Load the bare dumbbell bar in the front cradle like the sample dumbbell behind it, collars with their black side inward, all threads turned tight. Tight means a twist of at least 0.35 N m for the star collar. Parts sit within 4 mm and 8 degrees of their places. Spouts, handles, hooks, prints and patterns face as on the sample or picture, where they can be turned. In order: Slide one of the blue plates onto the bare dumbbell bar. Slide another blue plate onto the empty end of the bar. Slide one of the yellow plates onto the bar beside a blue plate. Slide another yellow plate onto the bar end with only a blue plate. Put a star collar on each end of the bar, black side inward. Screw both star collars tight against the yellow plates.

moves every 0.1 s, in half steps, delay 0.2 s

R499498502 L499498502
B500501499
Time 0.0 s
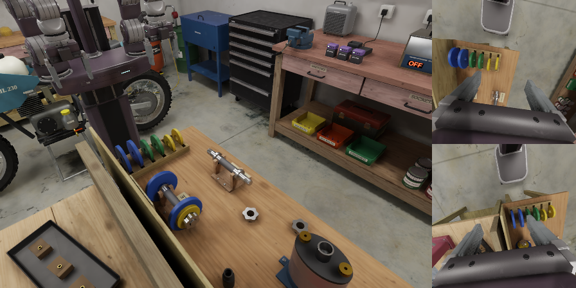C538 R371590458500600500579500561094e331494499 L446587493500600500579500562094e413495544

B500505497
B501511493
B501517489
B501522486
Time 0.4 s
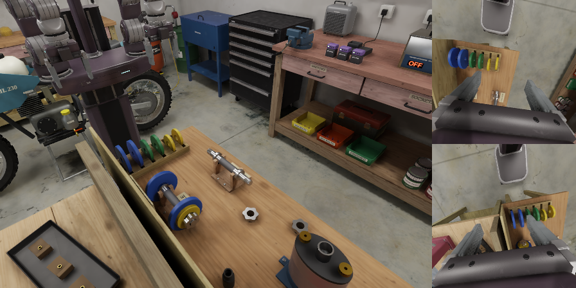C538 R371590459500600501580500560094e333494501 L446587493501600500579500561094e415495545

B501527483
B502532480
L500500502 B503537477
B503541474
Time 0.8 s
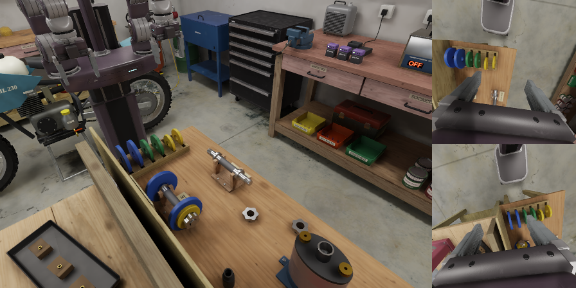C538 R377590465500600500583500556094e340494508 L453587496500600500582500557094e424495548

B503545470
B504550468
B504554466
B505558463
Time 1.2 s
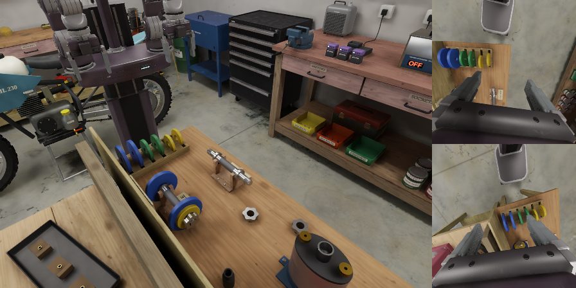C538 R386590473500600501587500549094e353494520 L465587497500600500587500549094e440495552

B505561461
B505564459
R502500500 B505567457
B506569456
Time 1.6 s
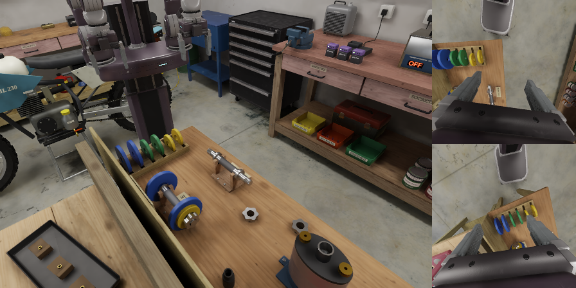C538 R400590484500600500592500538094e372494535 L481587499500600500592500539094e463495556

B506571455
B507572454
B507574452
B507574452
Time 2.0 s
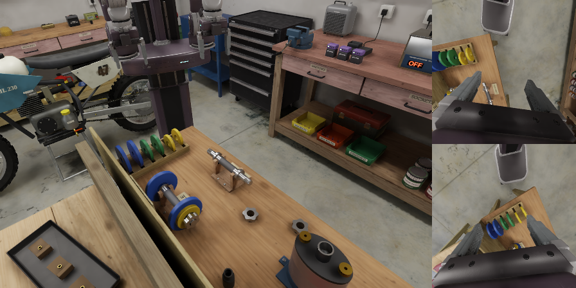C538 R417590495500600500597500525094e397494548 L500587498500600500597500526094e490495558

B506575452
B506575452
B507574452
B507573453
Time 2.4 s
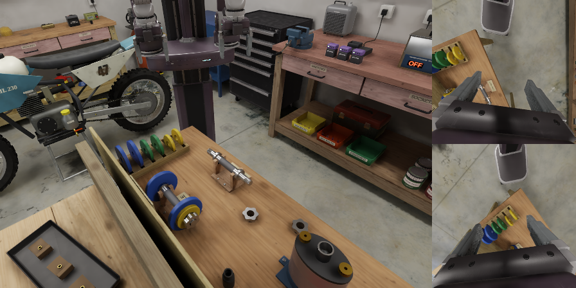C538 R437590503500600500599500511094e425494559 L520587495500600500599500512094e518495555

B506572454
B506571455
B506569456
B506567457
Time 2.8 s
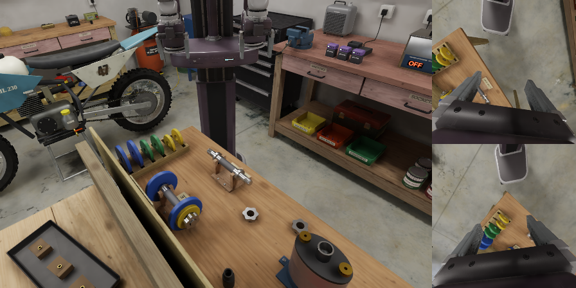C538 R455590508500600501600500499094e446494564 L536587489500600500600500500094e538495550

B505564459
B505560461
B505557464
B504554466
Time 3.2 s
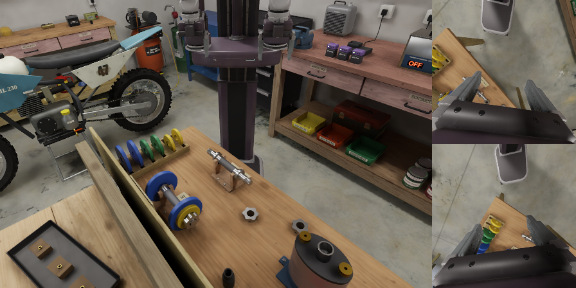C538 R477590510500600501599500485094e479494568 L554587481500600500599500486094e567495539

B503550468
B503545471
B503541474
B503536477
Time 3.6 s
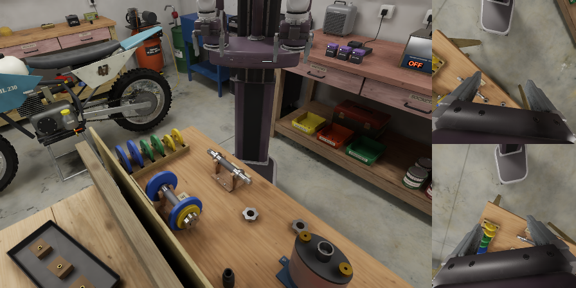C538 R491590510500600501597500475094e499494567 L565587473500600500597500476094e584495531

B502531480
B502526483
B501522486
B501516490
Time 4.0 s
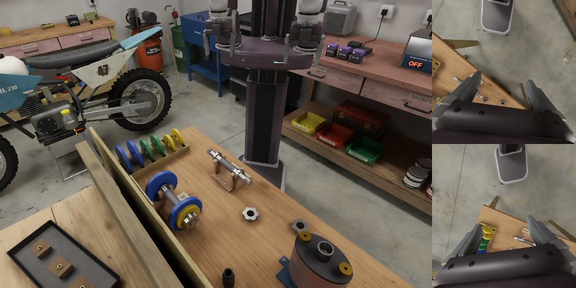C538 R500590510500600501595500470094e509494566 L572587468500600500596500471094e593495525

B500510493
B500505497
hold
hold
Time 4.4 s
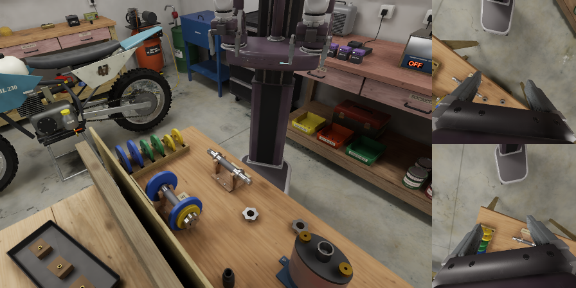C538 R504590509500600501594500467094e516494565 L575587466500600500595500468094e598495522

hold
hold
hold
B501501499
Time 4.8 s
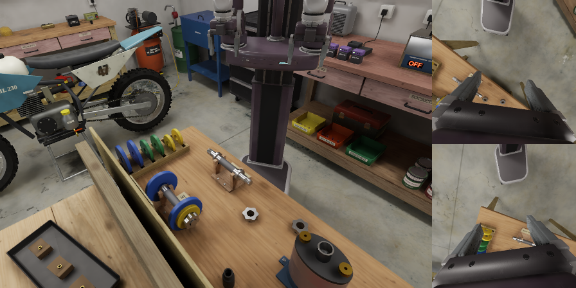C538 R503590509500600501594500467094e516494565 L574587466500600500595500468094e598495522

B505503496
B512507492
B521512486
B529517480
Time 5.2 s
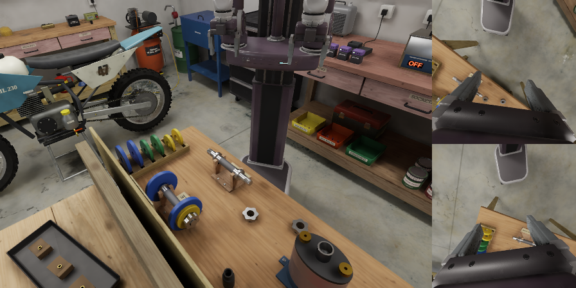C538 R503590509500600500594500466094e517494563 L573586465500600499594500467094e598495519

B536521475
B543525472
B549528468
B553530464
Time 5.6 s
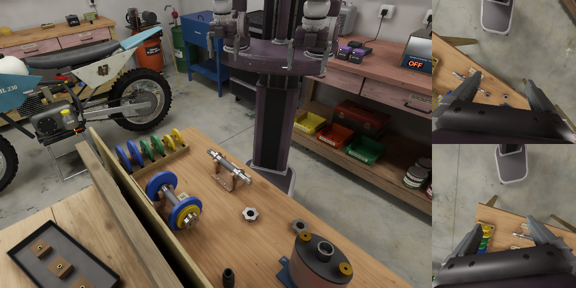C538 R502590496500600500591500460094e519494550 L569587447500600499592500460094e598495499

B556532461
B559533460
B561534459
B561534459
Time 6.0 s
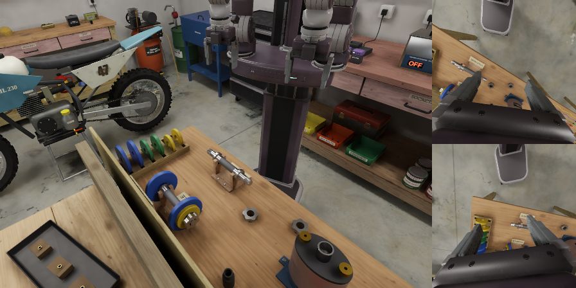C538 R499590479500600500587500451094e522494534 L561587423500600499587500451094e595495477

B560534459
B558533460
B556531463
B551529466
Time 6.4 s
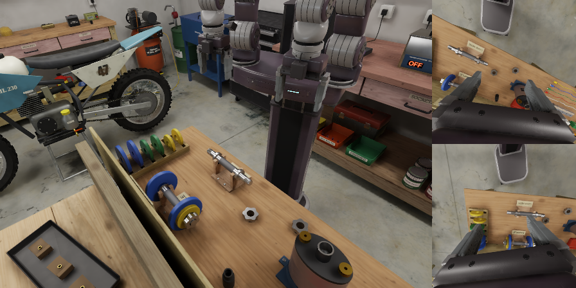C538 R492590455500600501579500439094e522494504 L546587392500600500580500440094e586495437

B546526469
B540523472
B533519477
B526515482
